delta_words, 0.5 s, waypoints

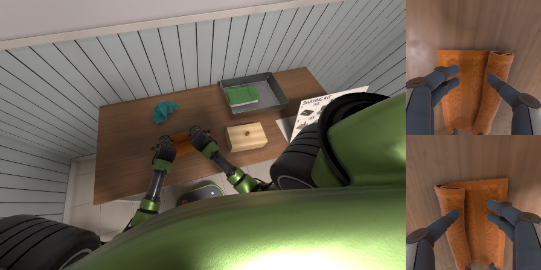R -43 827 368, -6 98 18, 32 19 -93, 44, tips 0 -31 146, 12 30 147, -12 30 147. L -200 828 313, -6 98 18, -32 -19 93, 43, tips 0 31 146, 12 -30 147, -12 -29 147. Base. Camera 875, 0 90 43, 100 0 0

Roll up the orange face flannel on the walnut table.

R left 11 up 3 away 32 tipnear 8 tipright 3 open 13t500493500i500507500m500507500 L left 11 up 4 away 33 tipnear 8 tipright 3 open 13t500507500i500493500m500493500 B500500500
